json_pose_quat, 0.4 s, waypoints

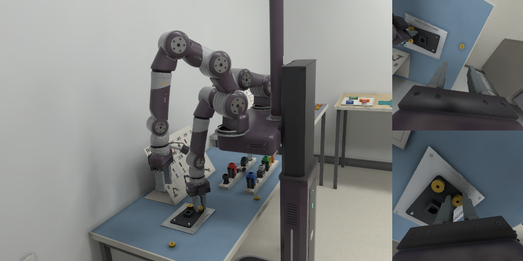R 236 182 28, -1 0 -100, -62 -78 1, 25. L 233 415 250, 0 -1 -100, -20 98 -1, 48. Base. Camera -429 1262 762, 50 -82 -29, -87 -49 -8
{"right": {"position": [0.236, 0.182, 0.028], "rotation": [0.003, 0.944, -0.331, -0.002], "gripper": 0.025}, "left": {"position": [0.233, 0.415, 0.250], "rotation": [0.001, -0.101, 0.995, -0.004], "gripper": 0.048}, "base": [0.000, 0.000, 0.000]}

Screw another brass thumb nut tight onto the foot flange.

{"right": {"position": [0.236, 0.183, 0.027], "rotation": [0.004, 0.700, -0.715, -0.001], "gripper": 0.007}, "left": {"rotation": [0.001, -0.101, 0.995, -0.003]}}
